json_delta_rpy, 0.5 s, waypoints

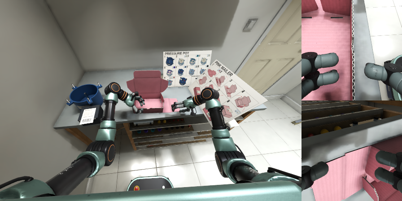R 537 -205 855, 18 57 -80, -10 82 57, 56, tips 0 -37 135, 12 36 136, -12 36 136. L 561 24 871, -2 -70 -71, -100 6 -3, 29, tips 0 23 129, 12 -23 131, -12 -23 131. Base. Head -3 48. Camera 132 -6 1421, 67 -3 -75, -5 -100 0

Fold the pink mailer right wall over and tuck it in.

{"right": {"position": {"x": 0.2, "y": -0.3, "z": -11.6}, "rotation": {"roll": 0.0, "pitch": -0.3, "yaw": 0.1}, "thumb": {"thumb_x": 0.0, "thumb_y": 0.0, "thumb_z": -0.1}, "index": {"index_x": 0.0, "index_y": 0.3, "index_z": 0.1}, "middle": {"middle_x": 0.0, "middle_y": 0.3, "middle_z": 0.1}}, "left": {"position": {"x": -1.0, "y": -3.6, "z": -37.5}, "rotation": {"roll": -0.4, "pitch": 1.6, "yaw": 2.0}, "grip": 0.15, "thumb": {"thumb_x": 0.0, "thumb_y": -4.2, "thumb_z": -0.1}, "index": {"index_x": 0.0, "index_y": 6.8, "index_z": -0.2}, "middle": {"middle_x": 0.0, "middle_y": 6.8, "middle_z": -0.2}}, "base": {"forward": 0.4, "left": -0.2, "turn_left": 0.0}}
